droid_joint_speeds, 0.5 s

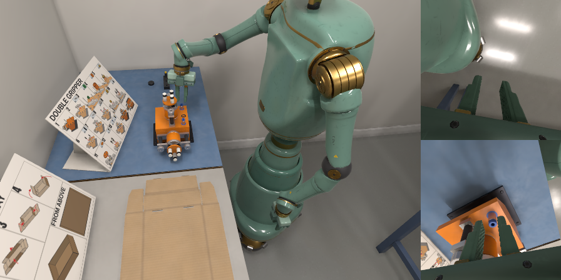R joints 49 30 -48 102 98 -121 19, 468 -139 937, 6 19 -98, -96 27 -1, 22. L joints -12 19 -35 51 18 -30 36, 74 283 483, 0 0 -100, 2 100 0, 30. Torso joints 377. Base. Camera 512 805 1638, -13 -69 -71, -99 16 3

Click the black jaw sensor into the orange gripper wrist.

[-0.34, 0.53, 0.38, 0.13, -0.02, 0.24, -0.12, 0.75, 0.00, 0.00, 0.00, 0.00, 0.00, 0.00, 0.00, 0.73, 0.000, 0.000, 0.000, 0.000]
